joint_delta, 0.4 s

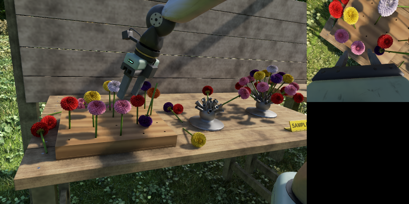R joints 5 14 15 108 -5 37 11, 571 72 185, 37 6 -93, 3 -100 -5, 60. Torso joints 422. Base. Camera 205 537 349, 49 -82 -30, -84 -53 8

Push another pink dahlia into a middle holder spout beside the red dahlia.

R508553516502455449536496 B500500500
